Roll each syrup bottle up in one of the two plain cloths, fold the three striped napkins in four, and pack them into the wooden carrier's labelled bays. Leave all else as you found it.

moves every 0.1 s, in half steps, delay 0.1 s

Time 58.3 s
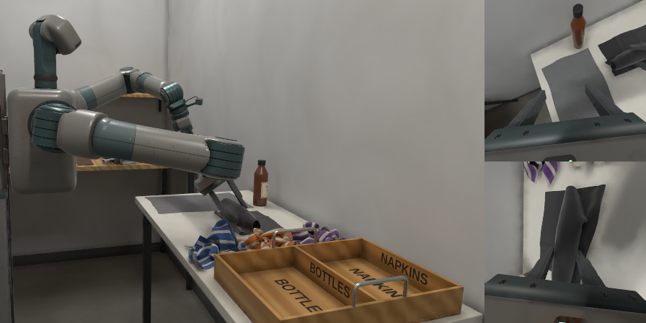C509 R503608632551583520422555470056e492546538 L466572697539591516514511402100e385499750

R434506474
R436506475
R440506476e499504502
R445506479
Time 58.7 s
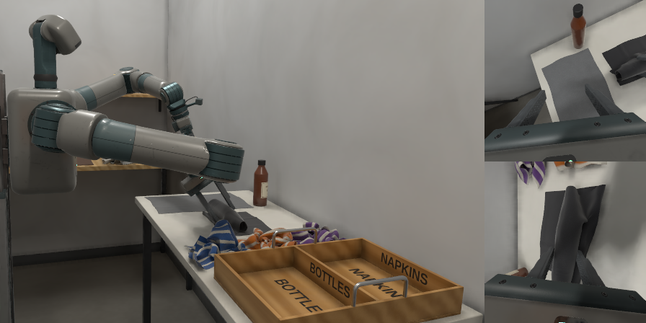C509 R491608628551583520422555470056e491548537 L466572697539591516514511402100e385499750

R451506481
R459506483
R467506485
R476506489
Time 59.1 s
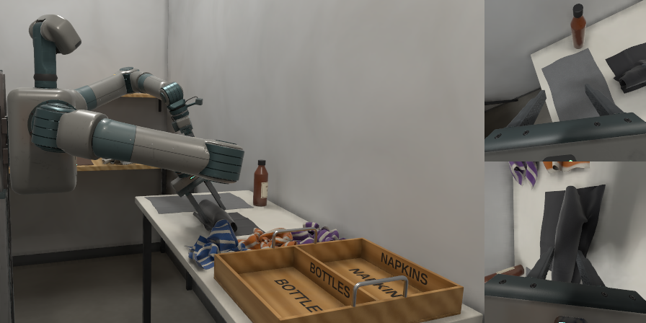C509 R485608625551584520422555470056e491549538 L466572697539591516514511402100e385499750

R485506494
hold
hold
hold
R496504499497500512500
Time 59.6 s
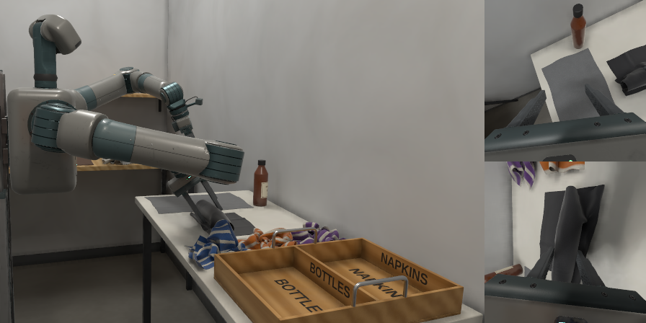C509 R483608624551584520422555470056e491549538 L466572697539591516514511402100e385499750

R500504500492500521500
R502502501490500530500
R504502501487500534500
R504502501486500538500
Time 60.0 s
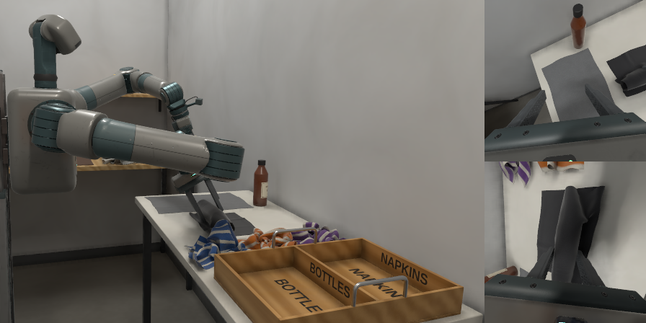C509 R484608625539591515415542467056e491546537 L466572697539591516514511402100e385499750

R506502502485500540500
R506502502485500542500
R506502502487500542500
R505500503487500542500
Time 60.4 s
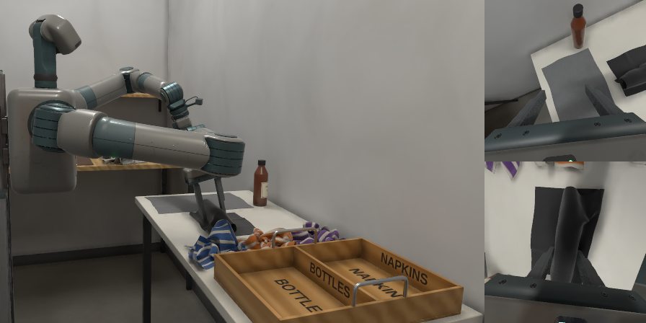C509 R485608625516598506408517465056e492544538 L466572697539591516514511402100e385499750

R505500503484500543500
R507500504484500543500
R507500504484500543500
R508500502484500543500
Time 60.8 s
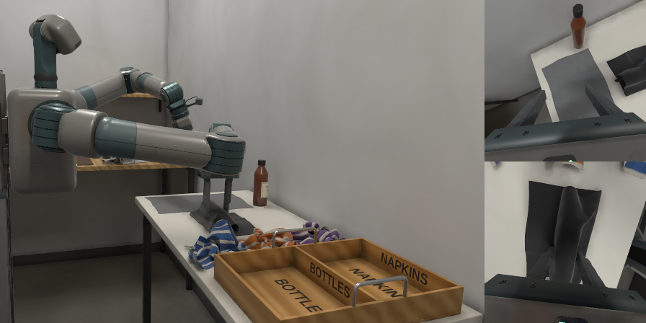C509 R486608626490599496407489464056e492544544 L466572697539591516514511402100e385499750

R508500502485500542500
R508500502485500540500
R506500502485500540500e500498556
R505498503486500538500e499484558
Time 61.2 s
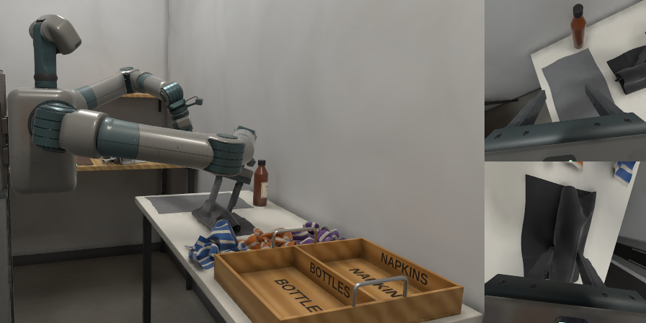C509 R488608626466593487413463467056e492546552 L466571697539591516514511402100e385499750

R505498503487500534500e499480560
R506498502487500532500e497480559
R504498501490500528500e496482555
hold
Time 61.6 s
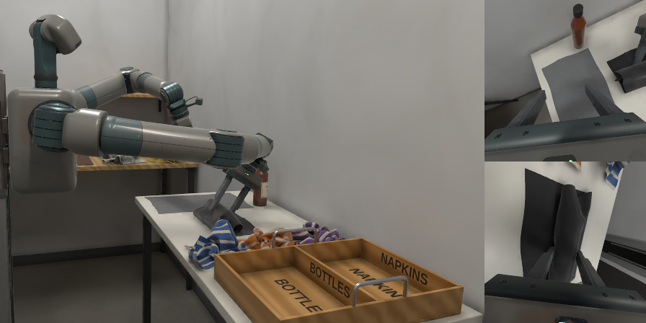C509 R489607627448583480423444470056e492543562 L466572697539591516514511402100e385499750

R500500500
R500500500499500502500
hold
hold
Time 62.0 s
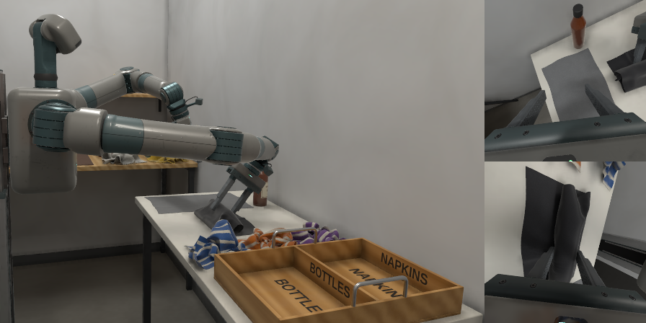C509 R489607627445581479425441471056e491542564 L466571697539591516514511402100e385499750

hold
R499500498
hold
R497500497500500500510
R495498497498500499509e500488500
R497498497498500499505e501486504
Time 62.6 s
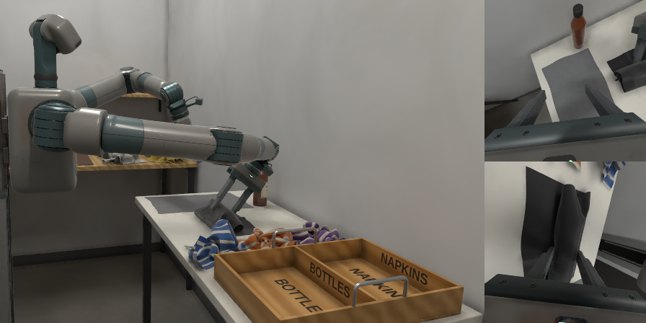C509 R489607627445581479425441471066e491541564 L466571697539591516514511402100e385499750

R498492499
R502492501502500494504
R502492501506500485500
R502494501509500475500
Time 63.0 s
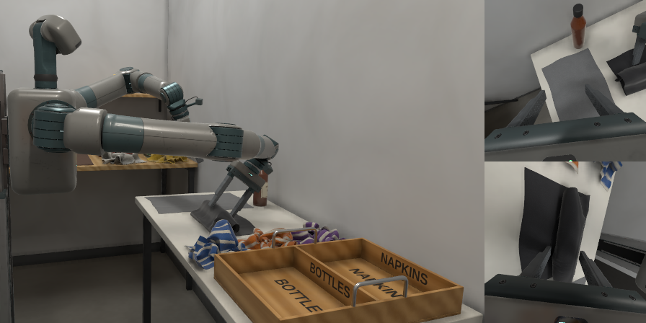C509 R489606627446582479424442471072e492538563 L467572697539591516514511402100e385499750

R502492501512500470500
R504494501513500466504
R504494499514500464500
R502494501515500460500
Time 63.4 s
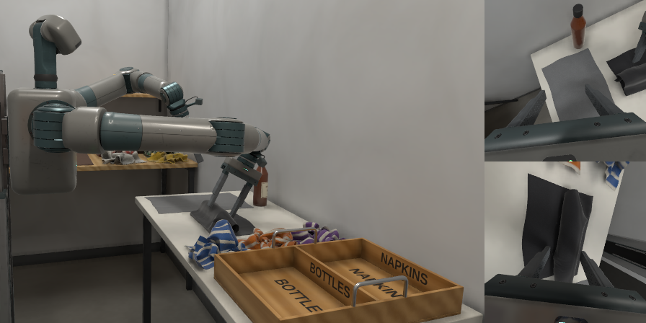C509 R490605627459590484416456468076e493535557 L466572697539591516514511402100e385499750

R500494500515500458500
R500494500517500459500
R498494499517500459500
R498496499518500457500
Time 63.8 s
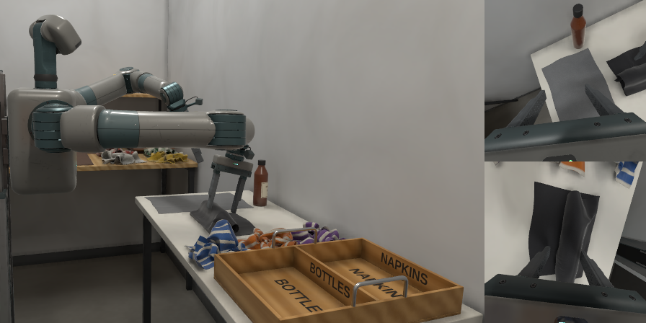C509 R490604627485599494408484465077e493528546 L466572697539591516514511402100e385499750

R498498499516500457500
R496500499516500457500e497480472
R499502498516500457500
R498502499518500457497
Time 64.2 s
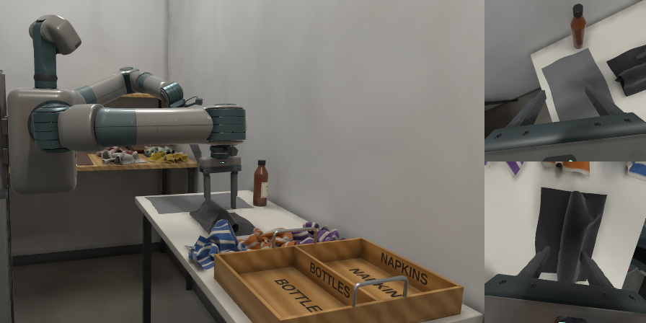C509 R490603627511599503407511464077e492525541 L466572697539591516514511402100e385499750

R498504499517500459500
R498504499515500460500
R498504499514500462500
R498504499513498466497
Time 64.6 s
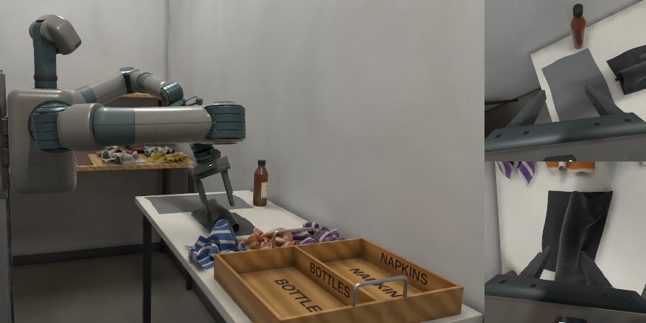C509 R490603627532594512412534466074e492525539 L466572697539591516514511402100e385499750

R500506500513498468500e500516508
R500504500509500475500
hold
hold
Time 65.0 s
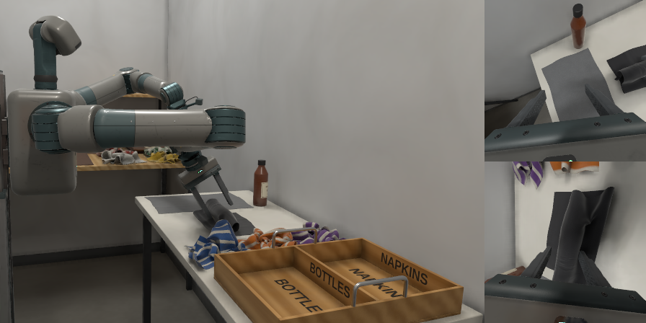C509 R490604627548586518420552469071e492528540 L466572697539591516514511402100e385500750

R500500500501500498500 L499500498500498500500
hold
hold
R501506498 L498502499
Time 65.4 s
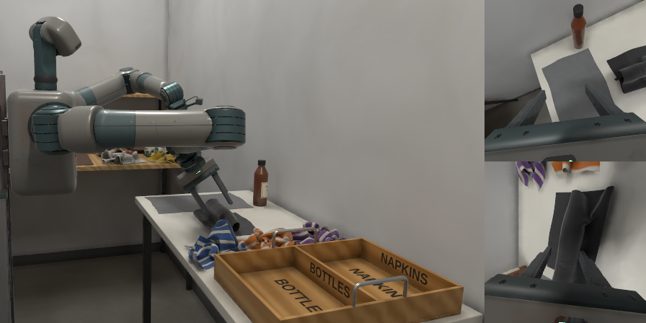C509 R490604627551584519422554470071e492528541 L467571697539591516515511402100e385500750

R502512499
R502514499502502499500
R502514499
R502510499
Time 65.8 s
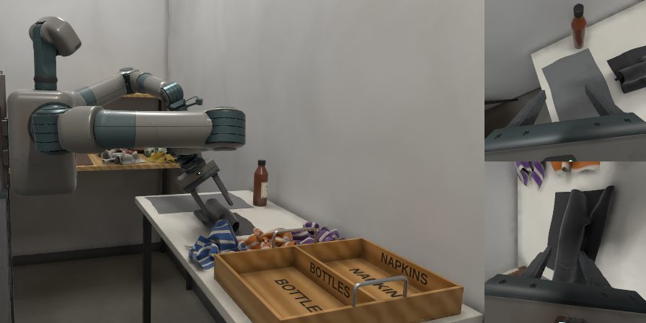C509 R490605627551584519421554470071e492529541 L466572697539591516515511402100e385500750

R501508498500502500496
R498508499
R494508498500502500495
hold
